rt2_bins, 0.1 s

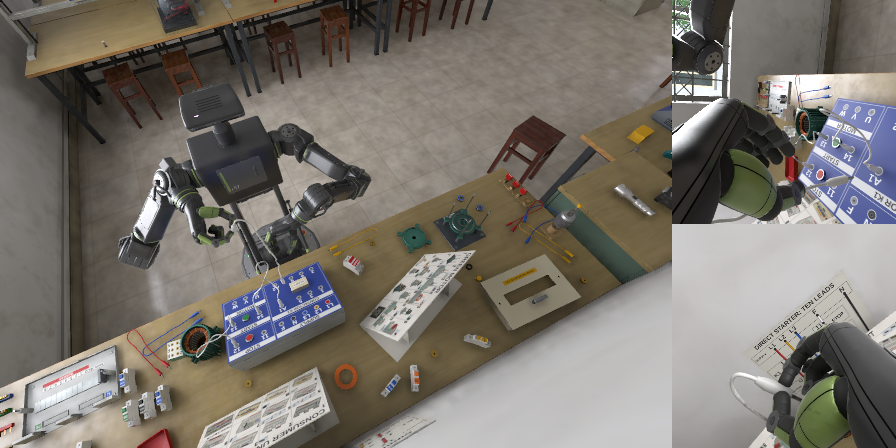R 516 -56 1404, 55 80 -23, 83 -56 0, 0, tips 18 35 106, 20 54 108, 6 45 63, -10 43 56, -22 42 51. L 467 27 1148, 47 -35 -81, 58 81 -1, 25, tips 15 -27 125, 21 -67 125, 4 -67 125, -12 -68 122, -28 -70 109. Base. Camera 941 30 2018, -48 19 -86, 43 90 -4

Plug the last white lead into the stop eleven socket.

0 128 128 128 128 128 128 254 128 128 128 128 128 128 128 128 128 128 128 128 128 128 128 133 124 113 125 125 128 189 128 128 128 128 128 128 128 128 128 128 128 128 128 128 128 128 128 128
